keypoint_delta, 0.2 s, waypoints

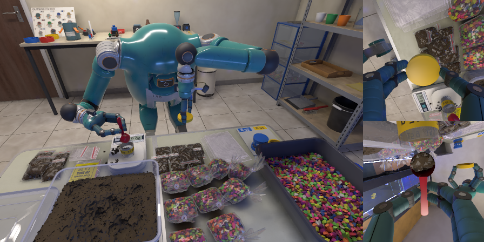R -223 406 550, 92 7 -38, 39 -9 92, 8, tips 0 -12 144, 12 13 147, -12 13 146. L 13 404 634, 0 100 -1, -15 -1 -99, 53, tips 0 36 145, 12 -34 146, -12 -35 146. Base. Camera 576, 0 56 83, 100 1 0

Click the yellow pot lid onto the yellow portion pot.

R495513503503475507496477492t500523487i500482492m500481491 L500500500502500515498500485t500486498i500510499m500511498 B500500500
